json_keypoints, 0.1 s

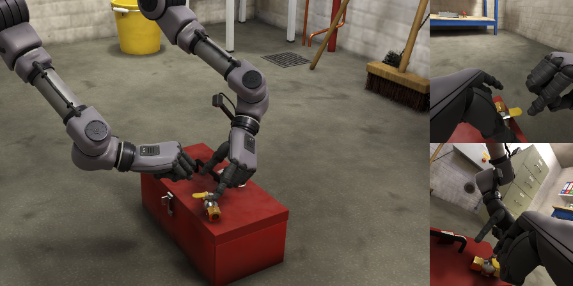R 257 17 243, 37 48 -80, 65 48 59, 0, tips 21 44 81, 20 47 125, 5 43 74, -11 40 66, -27 37 59. L 302 47 229, -39 -48 -79, -82 57 6, 66, tips 15 9 124, 25 -101 126, 5 -43 75, -11 -40 66, -27 -38 59. Base. Camera 890 -777 838, -52 73 -45, 81 58 1
{"right": {"points": [212.5, -41.1, 338.8, 250.0, 11.9, 237.3, 263.0, 21.4, 249.1], "thumb": [21.3, 44.2, 80.6], "index": [20.4, 47.3, 124.6], "middle": [5.0, 43.5, 74.5], "ring": [-11.3, 40.2, 66.2], "little": [-27.0, 37.4, 59.4]}, "left": {"points": [348.4, 104.3, 323.3, 266.7, 71.9, 231.0, 336.8, 22.6, 226.2], "thumb": [15.0, 8.7, 124.1], "index": [25.5, -100.9, 125.7], "middle": [5.0, -43.4, 74.6], "ring": [-11.3, -40.0, 66.3], "little": [-27.0, -37.5, 59.5]}, "base": [0.0, 0.0, 0.000]}

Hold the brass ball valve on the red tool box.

{"right": {"points": [212.7, -41.2, 338.8, 250.2, 11.7, 237.4, 263.3, 21.2, 249.1], "thumb": [21.2, 44.3, 80.6], "index": [20.3, 47.9, 125.0], "middle": [5.0, 43.1, 74.0], "ring": [-11.1, 39.7, 66.4], "little": [-26.9, 37.7, 60.1]}, "left": {"points": [348.7, 104.1, 323.4, 267.0, 71.7, 231.1, 337.1, 22.4, 226.3], "thumb": [15.1, 8.3, 123.6], "index": [25.5, -101.3, 126.4], "middle": [5.0, -44.1, 74.6], "ring": [-11.3, -40.3, 66.5], "little": [-27.0, -37.5, 60.0]}, "base": [-0.1, 0.1, 0.000]}
